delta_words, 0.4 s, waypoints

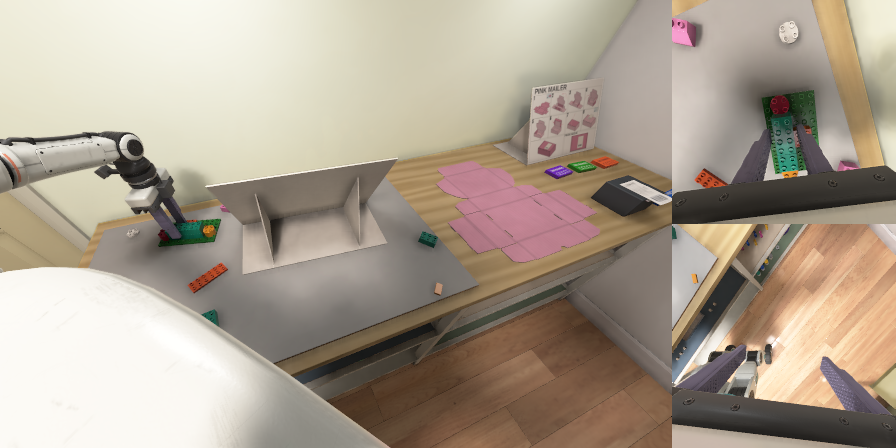R 443 256 -35, 0 100 0, 77 0 -63, 128. L -467 511 480, 0 100 1, -12 -1 99, 44. Base. Head 30 46. Camera 563, 0 72 70, 100 0 0

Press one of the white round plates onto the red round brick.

R right 0 L up 25 near 8 cw 1 B500500500 E499500
